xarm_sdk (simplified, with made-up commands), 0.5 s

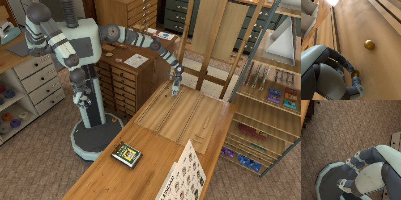R 405 -44 263, 0 51 -86, 1 -86 -51, 14, tips 12 25 105, 20 52 105, 6 52 105, -8 34 55. L 297 599 18, 1 0 -100, -78 62 -1, 6, tips 15 -25 91, 15 -50 92, 6 -37 53, -9 -36 48. Base. Camera 1203 -69 1048, -63 33 -71, 42 91 4
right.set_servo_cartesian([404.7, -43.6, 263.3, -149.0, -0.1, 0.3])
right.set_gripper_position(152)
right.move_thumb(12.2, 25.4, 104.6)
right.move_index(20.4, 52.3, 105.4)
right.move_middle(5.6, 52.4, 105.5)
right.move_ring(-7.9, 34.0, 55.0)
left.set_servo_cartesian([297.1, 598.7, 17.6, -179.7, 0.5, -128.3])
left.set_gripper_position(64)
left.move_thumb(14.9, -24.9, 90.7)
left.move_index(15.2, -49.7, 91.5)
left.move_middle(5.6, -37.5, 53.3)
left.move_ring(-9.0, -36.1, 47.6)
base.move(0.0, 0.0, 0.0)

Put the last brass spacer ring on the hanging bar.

right.set_servo_cartesian([404.6, -43.8, 263.3, -149.0, -0.1, 0.3])
right.set_gripper_position(155)
right.move_ring(-7.9, 34.0, 55.1)
left.set_servo_cartesian([297.7, 598.8, 61.3, -179.6, 0.4, -128.3])
left.set_gripper_position(0)
left.move_thumb(14.9, -30.0, 88.4)
left.move_index(16.3, -44.0, 88.6)
left.move_middle(5.6, -37.4, 53.4)
left.move_ring(-8.6, -36.0, 47.6)
